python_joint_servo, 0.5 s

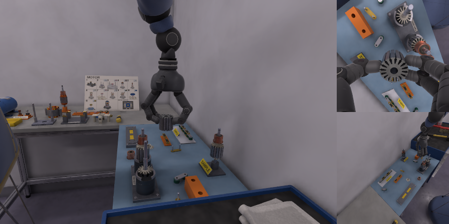R joints 134 37 -121 121 -70 27 37, 648 -180 209, 2 0 -100, -67 74 -1, 38, tips 0 -31 158, 15 30 160, -15 30 160. Torso joints 596. Base. Camera 373 -699 417, 46 84 -28, 88 -47 4
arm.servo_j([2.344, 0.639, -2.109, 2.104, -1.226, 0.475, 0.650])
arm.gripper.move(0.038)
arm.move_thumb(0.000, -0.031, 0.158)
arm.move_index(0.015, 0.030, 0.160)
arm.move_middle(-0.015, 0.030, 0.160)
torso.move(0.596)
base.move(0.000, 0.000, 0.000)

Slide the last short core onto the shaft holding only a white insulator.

arm.servo_j([2.435, 0.739, -2.098, 2.252, -1.261, 0.528, 0.646])
arm.gripper.move(0.023)
arm.move_thumb(0.000, -0.007, 0.146)
arm.move_index(0.015, 0.010, 0.151)
arm.move_middle(-0.015, 0.010, 0.151)
torso.move(0.595)
